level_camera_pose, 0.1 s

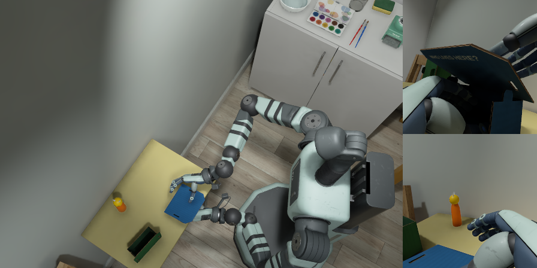R -59 1589 418, -47 53 -70, -87 -17 45, 70, tips 13 -2 105, 18 80 105, 3 80 105, -11 81 102. L -44 1663 404, -75 24 61, 65 43 63, 29, tips 13 -19 104, 18 -60 105, 4 -61 105, -10 -60 102. Base. Camera 1681, 1 92 39, 100 -1 0
R485897355453553430413483545070t500500500i500500500m500500500r500500500 L489916351425524561565543563029t500500500i500500500m500500500r500500500 B500500500

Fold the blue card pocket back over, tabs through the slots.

R485898355453553430413483545071t499500500 L489917351425525561565543563038t489509499r500501499
